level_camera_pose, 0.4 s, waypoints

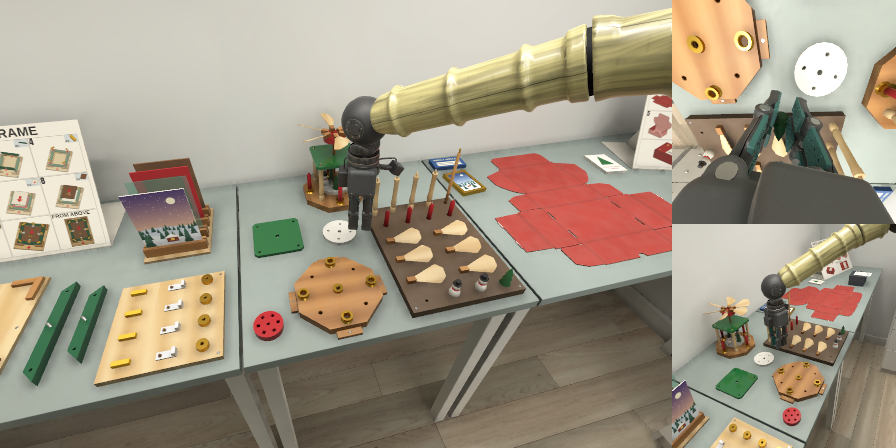R 55 481 570, 1 100 -1, 11 1 99, 19. Camera 575, 0 66 75, 100 0 0
R514620393501600499511501599019

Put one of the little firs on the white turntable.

R505629405500600500516500599017
